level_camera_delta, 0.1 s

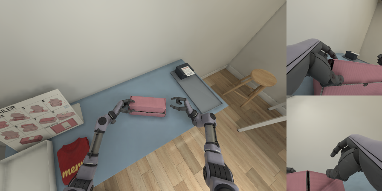R 204 665 326, -94 19 27, 7 -68 73, 21, tips 15 21 125, 23 72 126, 5 43 74, -11 40 66, -27 38 60. L -75 693 314, 88 43 20, 1 41 -91, 28, tips 16 -16 125, 23 -75 126, 5 -44 73, -11 -41 65, -27 -38 59. Base. Camera 794, 0 87 50, 100 0 0

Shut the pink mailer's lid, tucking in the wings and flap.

R500500500500500500499t500500500i500501500m500500500r500499499l500500499 L500507497504500500485t498497500i500503499m500500500r500500499l500500499 B500500500
